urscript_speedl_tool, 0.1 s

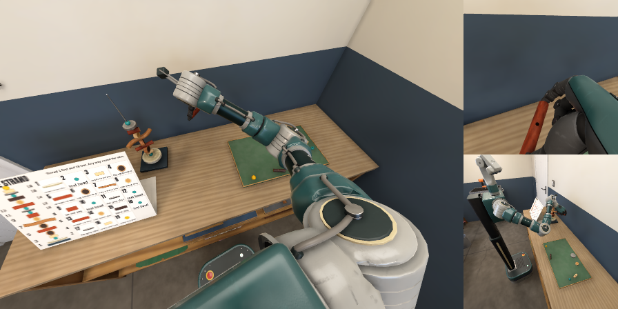R -144 413 511, -34 93 17, 44 -1 90, 53, tips 16 -1 125, 15 90 125, 6 43 67, -10 41 60, -21 40 54. Base. Head -28 55. Camera 686, 0 82 57, 100 0 0

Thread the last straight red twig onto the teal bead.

speedl(in_tool([0.204, -0.105, -0.080, 0.25, 0.01, -0.59]), a=5)
rq_move(154)
set_thumb([0.000, 0.000, 0.000])
set_index([0.000, 0.000, 0.000])
set_middle([0.000, 0.000, 0.000])
set_ring([0.000, 0.000, 0.000])
set_little([0.000, 0.000, 0.000])
set_base([0.000, 0.000, 0.00])
set_head([0.00, 0.00])
